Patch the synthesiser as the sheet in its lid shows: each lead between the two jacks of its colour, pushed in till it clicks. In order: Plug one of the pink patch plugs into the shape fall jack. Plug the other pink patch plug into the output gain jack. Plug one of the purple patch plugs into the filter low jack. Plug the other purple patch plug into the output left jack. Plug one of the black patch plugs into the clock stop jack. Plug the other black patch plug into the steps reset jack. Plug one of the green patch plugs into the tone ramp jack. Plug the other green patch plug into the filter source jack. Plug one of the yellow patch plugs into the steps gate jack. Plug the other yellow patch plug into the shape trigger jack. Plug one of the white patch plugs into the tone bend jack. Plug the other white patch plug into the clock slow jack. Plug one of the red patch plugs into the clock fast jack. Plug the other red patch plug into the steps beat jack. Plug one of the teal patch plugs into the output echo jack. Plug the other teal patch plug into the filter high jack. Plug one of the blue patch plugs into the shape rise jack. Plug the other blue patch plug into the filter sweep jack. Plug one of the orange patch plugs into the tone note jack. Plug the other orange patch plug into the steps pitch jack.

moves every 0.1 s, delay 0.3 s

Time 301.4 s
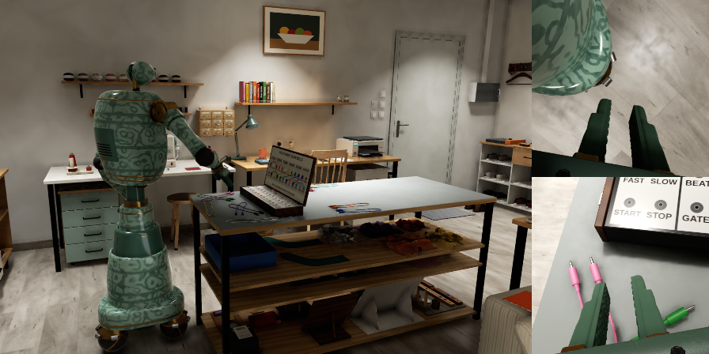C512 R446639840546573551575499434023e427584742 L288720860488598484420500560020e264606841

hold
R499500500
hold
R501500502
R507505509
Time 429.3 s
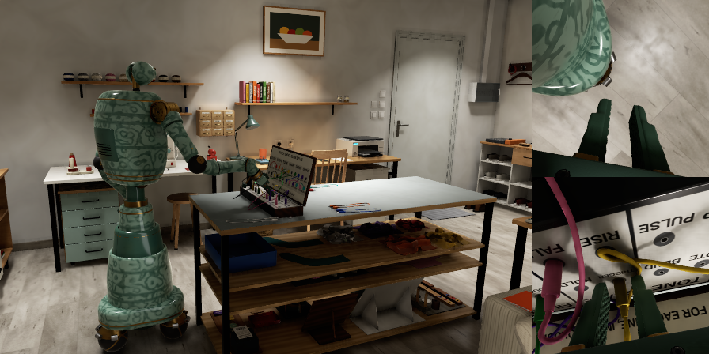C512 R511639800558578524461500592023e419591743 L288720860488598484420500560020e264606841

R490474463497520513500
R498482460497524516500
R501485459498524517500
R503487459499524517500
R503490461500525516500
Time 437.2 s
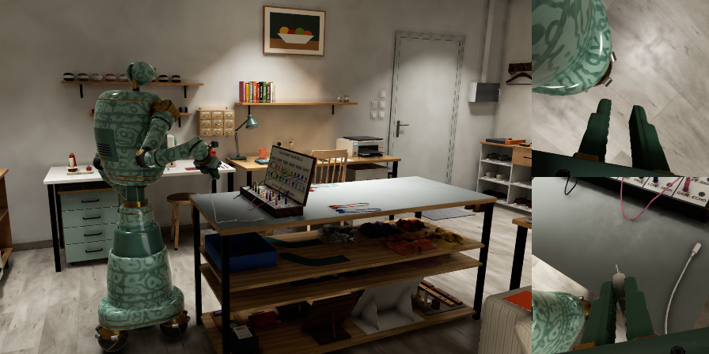C512 R448601718529571564591500458010e368580713 L288720860488598484420500560020e264606841

hold
hold
hold
B503505499
B509512497
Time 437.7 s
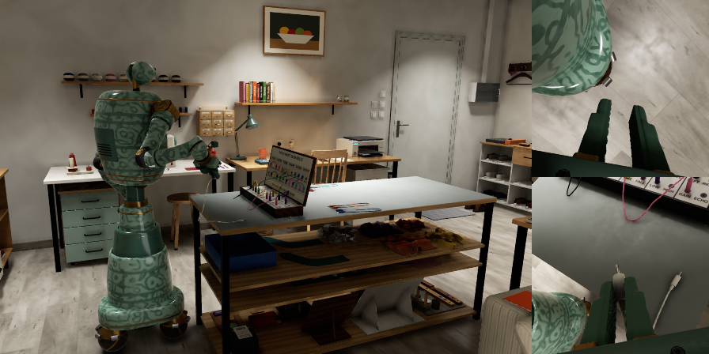C512 R448601718529571564591500458010e368579713 L288720860488598484420500560020e264606841

B516521494
B522529492
B527536490
B532542488
B536547486
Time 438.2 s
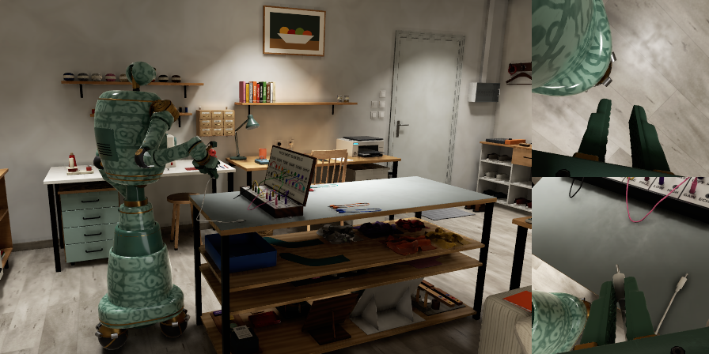C512 R444601724530571564590501457010e364579722 L286720868488598485421500561020e262606852

B538550486
B539552485
B540553485
B539552485
B537549486
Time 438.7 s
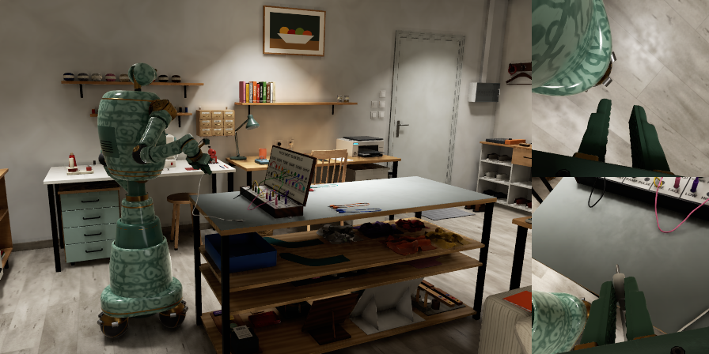C512 R432601749533571562588500453010e351579752 L282720900487598485424500565020e256606887

B534545488
B530539489
B525533491
B519526493
B513518495
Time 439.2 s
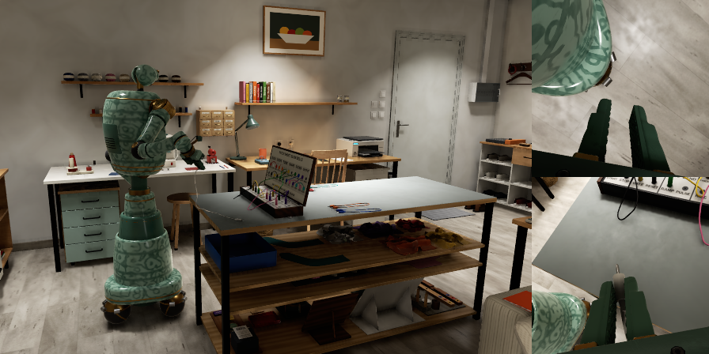C512 R421600776536571560585500448010e340579782 L278720935486598486428500569020e252606922

B507509497
B503502499
B504498499
B508497498
B514496497
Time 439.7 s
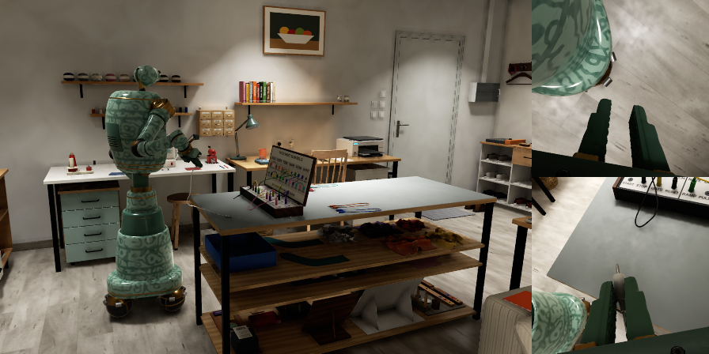C512 R417600787538571559584500446010e337579792 L278720949486598486429500570020e251606933

B519495497
B522494496
B526492494
B529491493
B533491493
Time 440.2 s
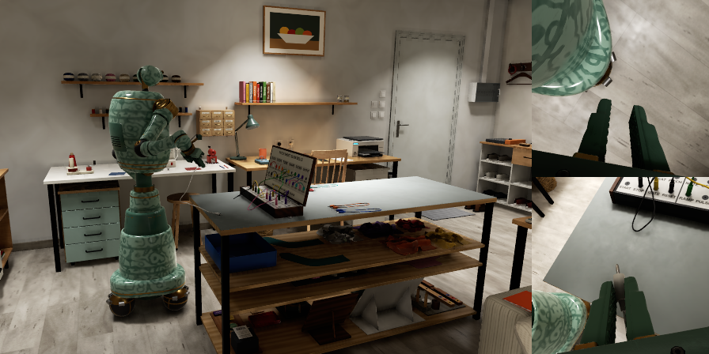C512 R422601789538571559584500445010e344579795 L285720952486598486430500571020e259606938

B536490493
B538489492
B540489492
B542488492
B543488491
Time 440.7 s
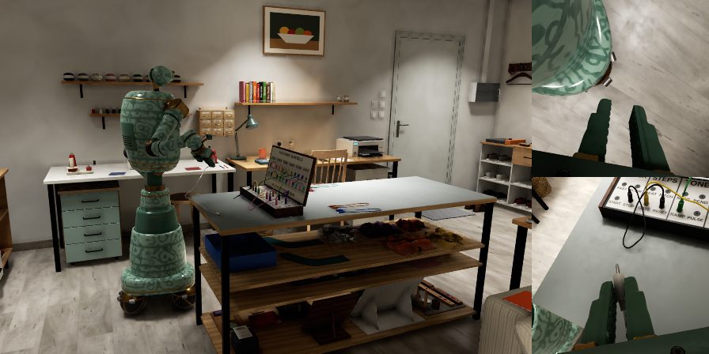C512 R436601794540571558582500443010e358579803 L303720961486598487432500573020e278606948

B543488491
B543487491
B543487491
B543488491
B541488492
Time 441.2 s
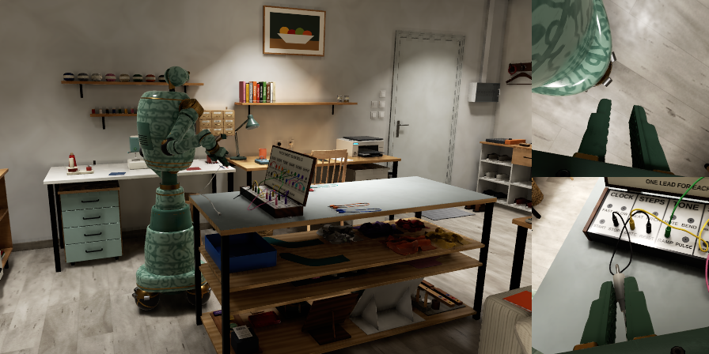C512 R454601802542571557580500441010e377579814 L326720973485598487434500575020e302606961

B539489492
B537490492
B535490493
B532491493
B528492494
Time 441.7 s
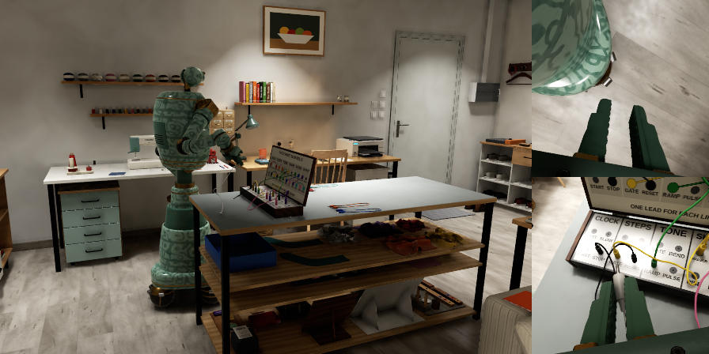C512 R472601808543571555578500438010e395579822 L350720984485598488437500577020e324606972

B524493495
B520494496
B516495497
B512497498
B508498498
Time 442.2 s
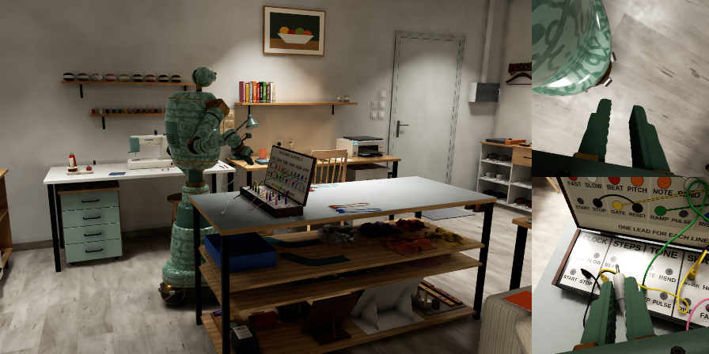C512 R485601812545571554577500436010e407579828 L367720990484598488438500579020e340606979

hold
hold
hold
R508505495497496503500
R518511490493491506500
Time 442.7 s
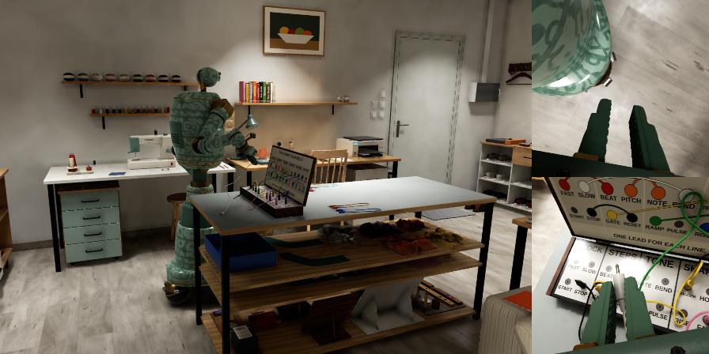C512 R489601813545571554576500436010e410579829 L372720992484598488439500579020e344606981

R526516484488485508500e539491479
R529518479484481509500e548489479
R528515478482479509500e549487482
R524512478481478508500e546488488
R519509478481477506500e539491494
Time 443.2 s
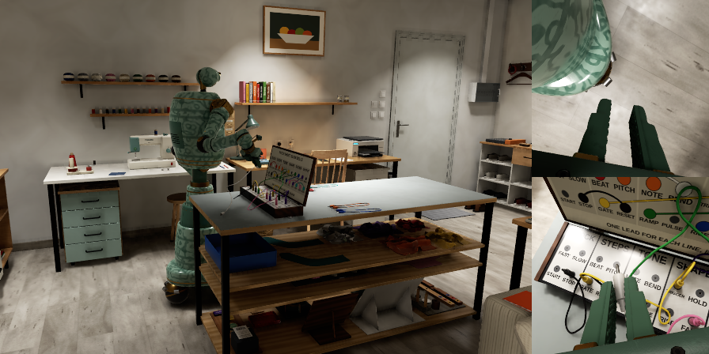C512 R497606808529581551586500450010e426575821 L372720992484598488439500579020e343606981

R516505479481477504500e532495498
R512502480481476502500e524500502
R508500480481476501500e516504504
R506499482482476499500e509509507
R504499485482476498500
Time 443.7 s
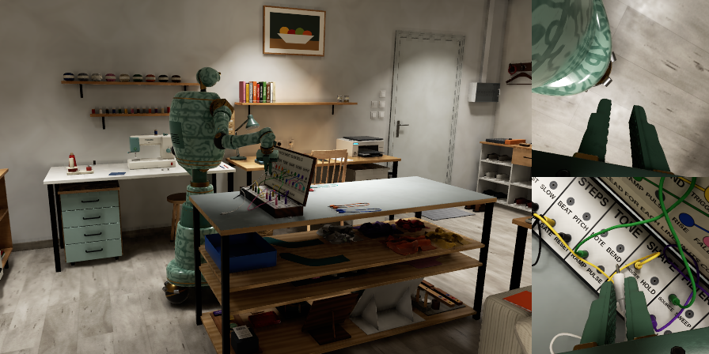C512 R509611796503597526599500490010e446571818 L372720992484598488439500579020e343606981

R501499489483476496500
R499499492484475495500
R496499498485475494500
R493499504486475492500
R490499510488474491500
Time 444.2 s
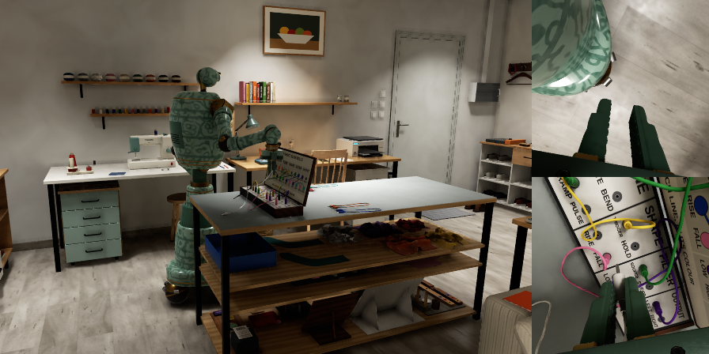C512 R511611788503600493594499535010e445578823 L372720992484598488439500579020e343606981

R489501514490474491500e467521523
R492504517491474491500e469520525
R496507518493473491500e472516524
R499509519495472491500e475513522
R501511520496471491500e479510521
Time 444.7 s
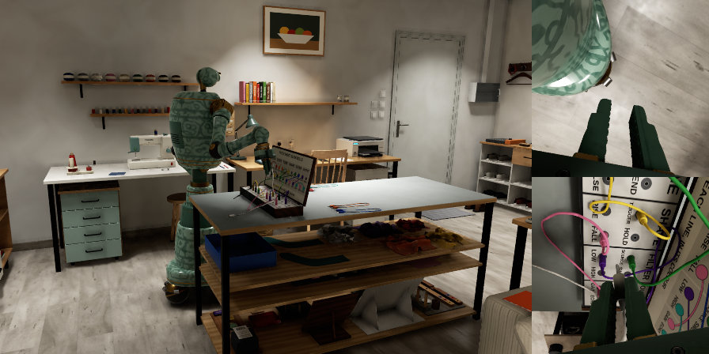C512 R506611792528593476566500575010e429590833 L372720992484598488439500579020e344606981

R503514520497471491500e483509519
R505517520498472491500e488508517
R505525520499472491500e492508516
R504532518500474492500e497508515
R502532512500483495500
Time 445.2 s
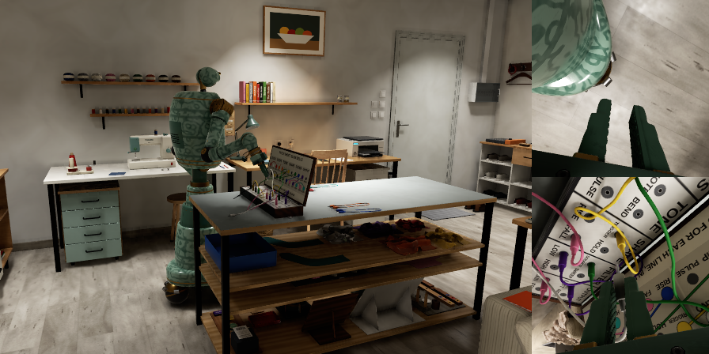C512 R507617803553584490519500598010e418595844 L372720992484598488439500579020e344606981

R501526506500492497500
R500515503
R499504501499499500500
hold
hold
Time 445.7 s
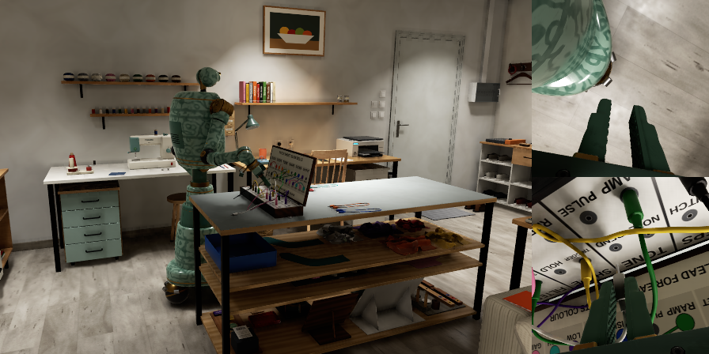C512 R508632810562578509487499599010e418599850 L372720992484598488439500579020e343606981

hold
hold
hold
R500499499
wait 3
R500500500
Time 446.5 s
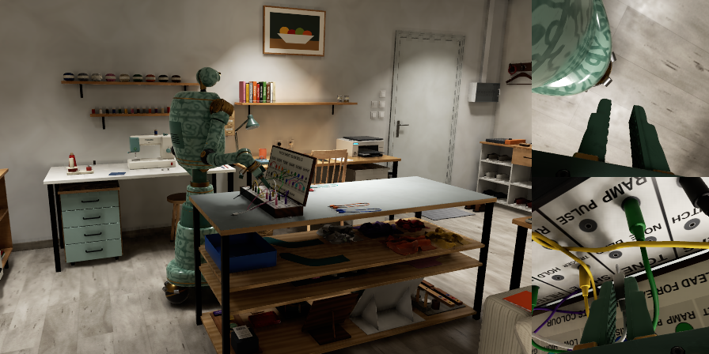C512 R508633810562578509486500599010e418598850 L372720992484598488439500579020e343606981

R501502500500500499500
R501503500501500498500
R500503501501500498500
R500502501500500498500
R501502500
R501503500
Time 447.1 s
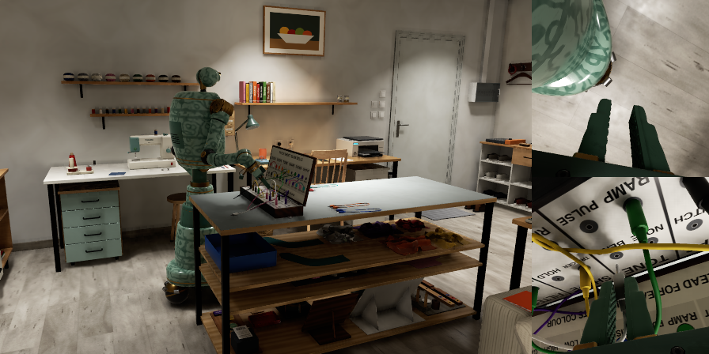C512 R508634810563577509486500599010e418599851 L372720992484598488439500579020e343606981

R500503500
R499504500
R499504500
R500504500
R500505500
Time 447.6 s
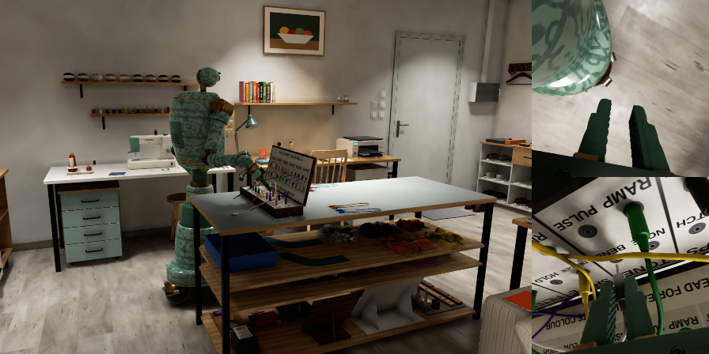C512 R509635810564576509486500599010e418600852 L372720992484598488439500579020e343606981

R500505500
R500505500
R500506500
R500506500
R500506500
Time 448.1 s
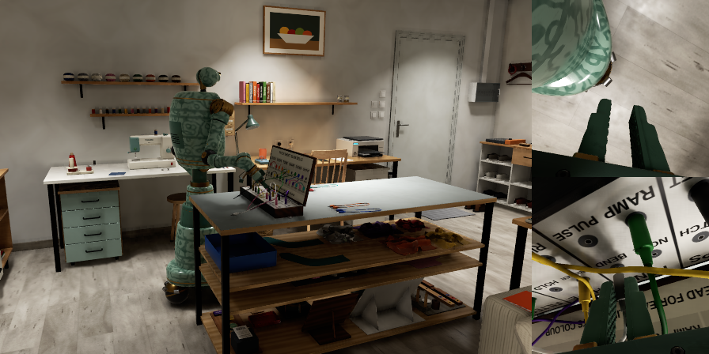C512 R509638810564576509486500599010e419600853 L371720992484598488439500579020e343606981

R500508500e504503504
R500509500
R500509500
R499510500
R499512500
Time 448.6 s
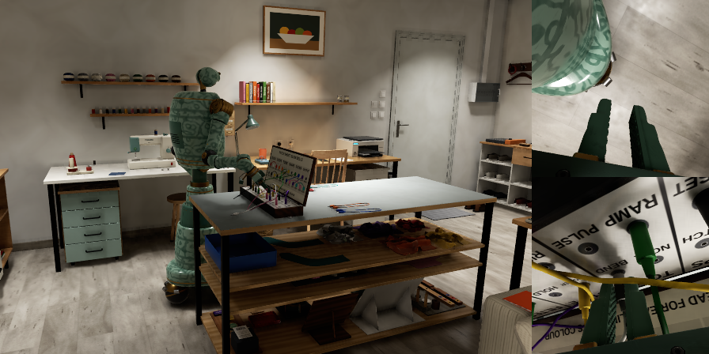C512 R509640810565576509486500599010e420601854 L371720992484598488439500579020e343606981

R501501499500500500500
R501500499500500502500
hold
hold
hold
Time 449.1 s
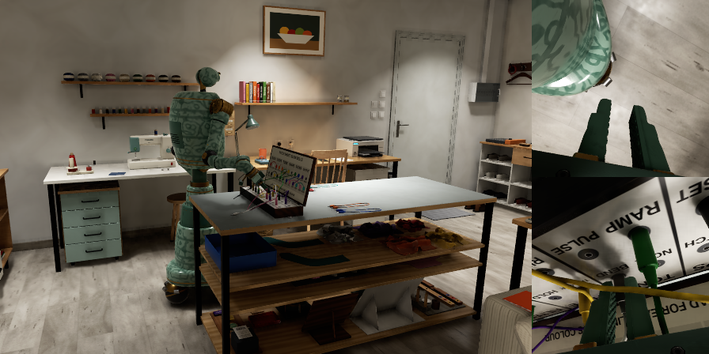C512 R509640810566575509486500599010e419601854 L372720992484598488439500579020e343607981

hold
R500500500
hold
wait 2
R500500500500500500510
hold
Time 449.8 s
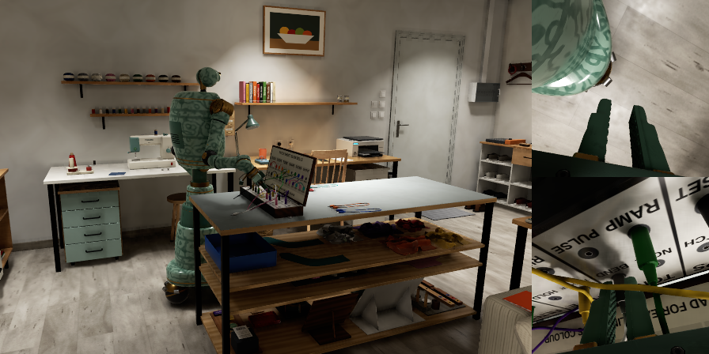C512 R509640810565576509486500599010e419601854 L372720992484598488439500579020e343606981

hold
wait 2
R496495499500500501500
R489487498
R481475497500500502503
R475465494499501505500
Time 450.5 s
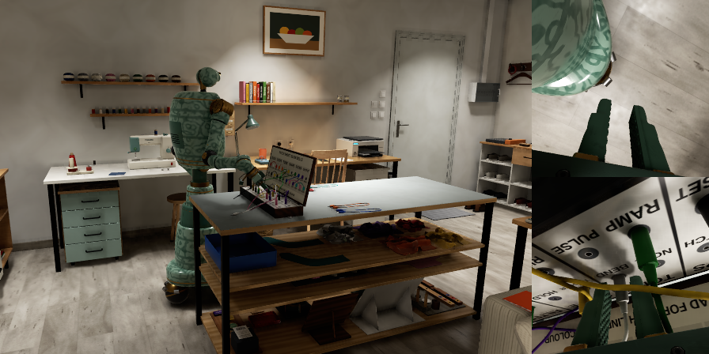C512 R509640810565576509486500599020e419600853 L372720992484598488439500579020e343606981

R493475493499501512500
R524498492498500521500e533485457
R536499485496496525500e552477447
R527480478495489524500e550462444
R512469479496486518500e536460455
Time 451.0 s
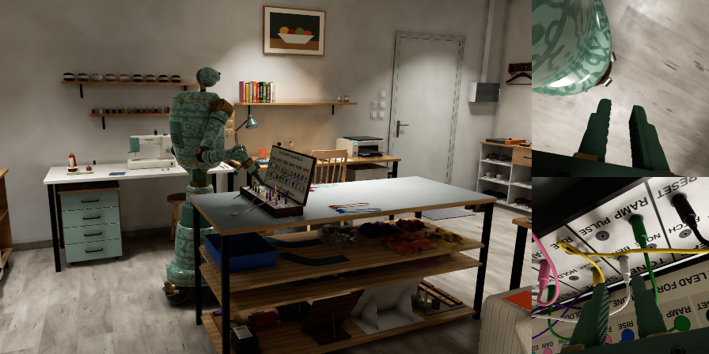C512 R503628807554584507487500599023e418593841 L371720992485598488439500579020e343607981

R502470484498487510500e521469471
R499479491499491505500
hold
R500499499
R499500500
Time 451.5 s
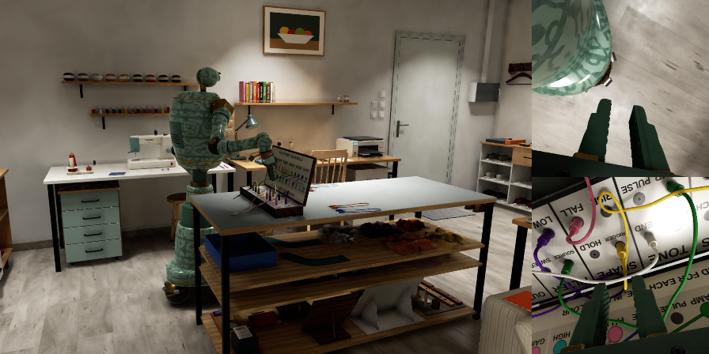C512 R513618798522597507468500595023e435576821 L371720992484598488439500579020e343607981

hold
B502500494
B508500480
B516499462
B522498449
